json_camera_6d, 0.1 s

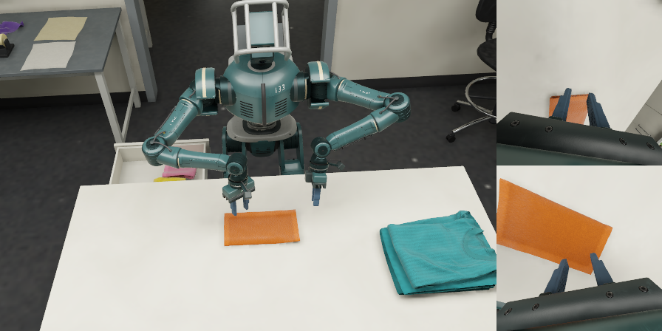R -30 159 1784, 4 79 62, -80 39 -45, 41. L 248 128 1798, -4 92 38, 1 38 -92, 30. Base. Camera 2281, -4 -70 -71
{"right": {"position": [-0.030, 0.159, 1.784], "rotation": [0.593, 0.478, -0.648, -0.804, 0.392, -0.446], "gripper": 0.041}, "left": {"position": [0.248, 0.128, 1.798], "rotation": [0.999, 0.031, 0.022, 0.008, 0.380, -0.925], "gripper": 0.030}, "base": [0.000, 0.000, 0.000]}

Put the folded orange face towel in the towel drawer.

{"right": {"position": [-0.013, 0.164, 1.785], "rotation": [0.484, 0.546, -0.684, -0.874, 0.332, -0.354], "gripper": 0.041}, "left": {"position": [0.257, 0.124, 1.793], "rotation": [0.999, 0.030, 0.025, 0.010, 0.412, -0.911], "gripper": 0.030}, "base": [0.000, 0.000, 0.000]}
